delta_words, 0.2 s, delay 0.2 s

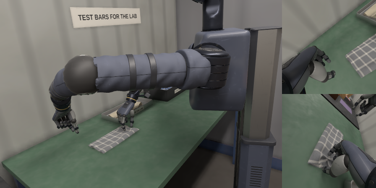R -118 508 1001, -1 100 -1, -66 -2 -75, 23, tips 15 20 125, 15 74 125, 6 44 73, -10 40 65, -21 39 57. L -328 396 794, 24 97 -1, 67 -18 -72, 16, tips 15 -25 124, 15 -69 125, 6 -43 74, -10 -40 66, -22 -39 59. Base. Camera 530, -3 31 95, 100 9 0

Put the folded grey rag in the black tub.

R right 3 up 1 away 2 open 1t500500500i500500500m500500501r500500501l500500503 L right 0 close 1t500501500i500500500m500500499l500500500 B500500500
